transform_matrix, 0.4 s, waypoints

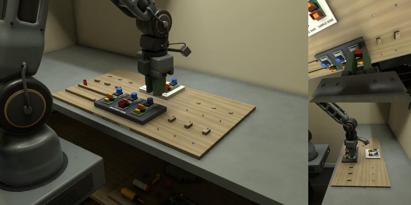R 425 -77 90, 2 0 -100, -24 -97 0, 18. Base. Camera -215 -549 426, 72 54 -43, 59 -81 -2
matrix: 0.970 -0.242 0.017 0.425 -0.242 -0.970 0.001 -0.077 0.016 -0.005 -1.000 0.090; gripper: 0.018
base: 0.000 0.000 0.000

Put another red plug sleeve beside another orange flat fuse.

matrix: 0.998 -0.060 0.009 0.359 -0.060 -0.998 0.004 -0.058 0.008 -0.004 -1.000 0.081; gripper: 0.012
